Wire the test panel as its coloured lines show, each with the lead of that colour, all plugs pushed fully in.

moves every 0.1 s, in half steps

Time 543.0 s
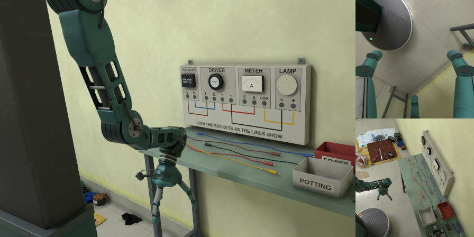C515 R482638479500600500553500585148t500416653i573542653m427542653e459553443

Rt500501500i499499500m501499500
Rt500505500i493496501m507496501
Rt500524506i476486506m524486506
Rt500535507i476486505m524486505
Rt500535505i476486503m524486503
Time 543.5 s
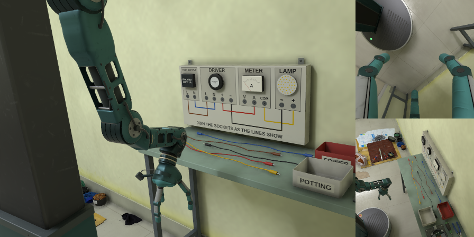C515 R482638479500600500553500585109t500437658i554531657m446531657e459553443

Rt500539498i476486500m524486500
Rt500541490i477487498m523487498
Rt500540483i479488496m521488496
Rt500537477i485491495m515491495
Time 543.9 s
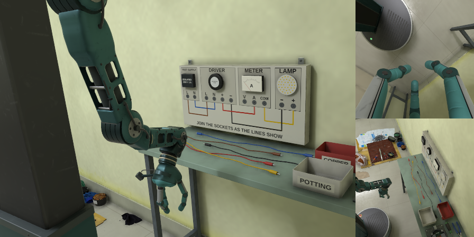C515 R482638479500600500553500585033t500489650i527516656m473516656e459553443

Rt500531472
Rt500525475
Rt500519477
Rt500511483
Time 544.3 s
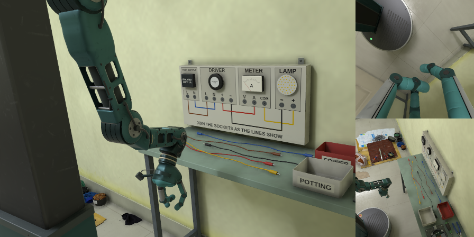C515 R482638479500600500553500585029t500524618i519511653m481511653e459553443

Rt500505488
R499494522505496496500t500501493
R496486555513490489500t500500495
R492478583520484484500t500499496
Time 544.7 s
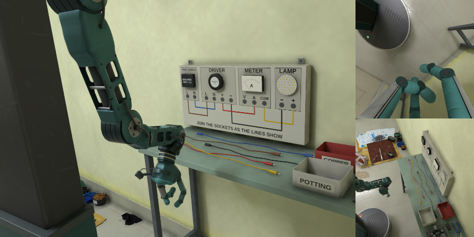C515 R482637484503600504551495586032t500529605i519511653m481511653e459553444

R485474595525482484500
R481470599527482485500
R475466598528484486500
R470462593527484488500
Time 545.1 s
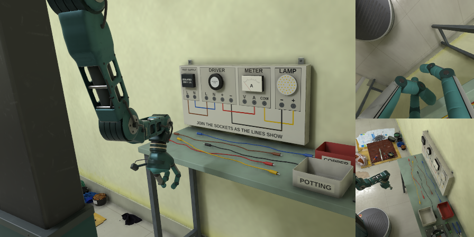C515 R478630504513596523538474589031t500528603i519511653m481511653e456552447

R465460591527484488500t500500501
R462456589528486491500t500501501
R456454586528486491500t500501502
R454452582527488492500
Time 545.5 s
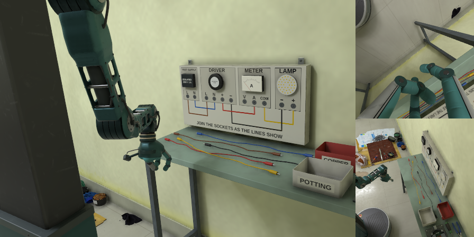C515 R471621523517589542526454585032t500529604i519511653m481511653e453552450

R451450578529488493500t500500502
R449446575528488495500t500500502
R445444570528488495500
R444444563527490497500
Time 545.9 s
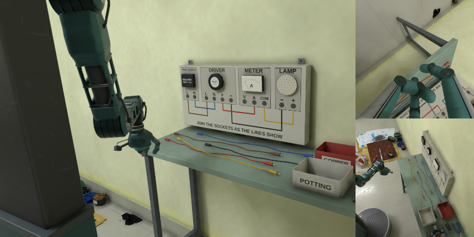C515 R460610540516578560517438576032t500529607i519511653m481511653e450551452

R448448556526492499500
R461462540518494501500
R481482517509496500500
R496496503
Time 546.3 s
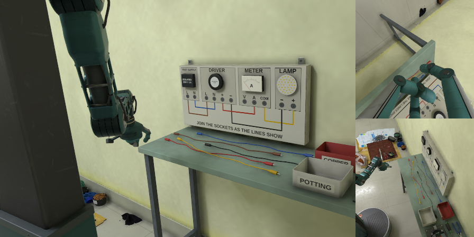C515 R452602548514570570513428568032t500529607i519511653m481511653e448551454

hold
hold
hold
B501500500
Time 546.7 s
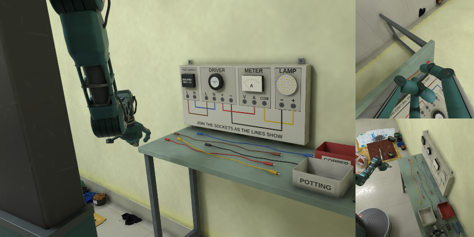C515 R452602548514569571513428568032t500529607i519511653m481511653e448551453

B507500499
B517500496
B530500493
B541500490
